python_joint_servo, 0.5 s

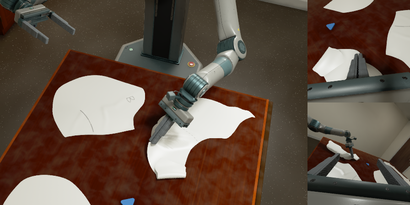R joints 44 43 -16 94 114 -63 113, 694 -229 273, 36 92 -12, 89 -31 34, 128. L joints 58 25 -37 67 -123 67 -15, 878 206 42, 54 -39 -75, -58 -81 0, 2. Torso joints 585. Camera 1646 362 1255, -61 -13 -78, -28 96 5
right.servo_j([0.762, 0.756, -0.275, 1.637, 1.988, -1.108, 1.979])
right.gripper.move(0.128)
left.servo_j([1.014, 0.437, -0.651, 1.177, -2.146, 1.178, -0.256])
left.gripper.move(0.002)
torso.move(0.585)

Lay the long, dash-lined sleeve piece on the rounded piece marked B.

left.servo_j([1.022, 0.382, -0.694, 1.222, -2.106, 1.218, -0.291])
left.gripper.move(0.000)
